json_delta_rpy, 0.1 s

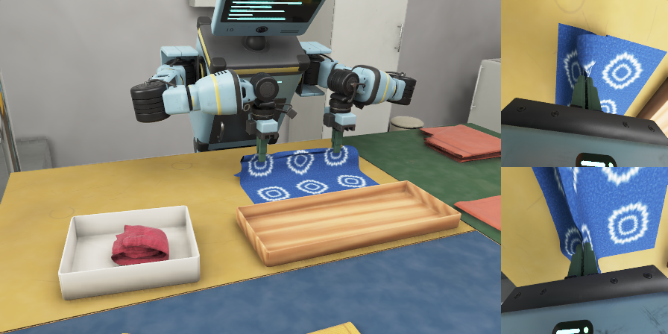R 448 -90 73, 0 0 -100, 100 1 0, 2. L 450 160 74, 0 0 -100, 100 0 0, 2. Base. Camera 1536 -532 546, -86 32 -40, 34 94 2

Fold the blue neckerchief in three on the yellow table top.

{"right": {"position": {"x": 15.5, "y": 0.6, "z": 2.8}, "grip": 0.03}, "left": {"position": {"x": 15.9, "y": 0.3, "z": 3.6}, "grip": 0.04}}
